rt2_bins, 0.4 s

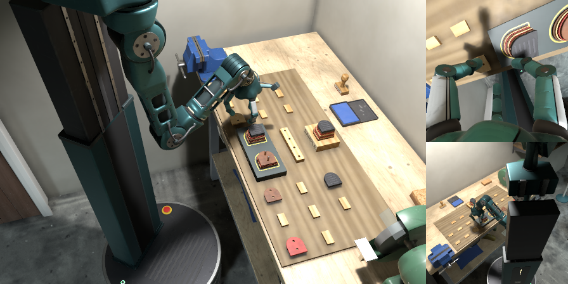R 248 285 950, 0 -1 -100, -19 -98 0, 61, tips 0 -39 152, 33 19 152, -34 20 152. Base. Camera 550 -613 1870, -28 60 -75, 91 41 -1

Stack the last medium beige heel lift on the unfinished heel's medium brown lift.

0 103 152 100 128 128 135 149 128 128 128 128 128 128 128 128 128 128 128 128
